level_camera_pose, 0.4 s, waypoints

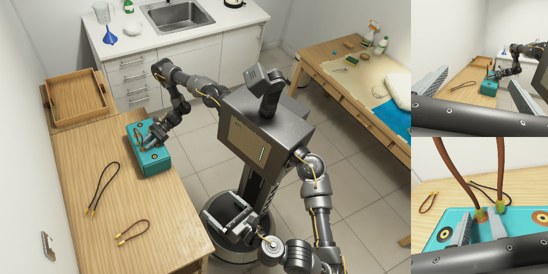R -271 1275 945, -70 38 -61, -66 0 75, 30. L 80 876 416, -69 7 72, 72 19 67, 110. Base. Camera 1428, 3 78 62, 100 -4 0
R432819486430538439434500575030 L520719354431507572572519567110 B500500500

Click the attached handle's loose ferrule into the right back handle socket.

R440811497432542440434500575030
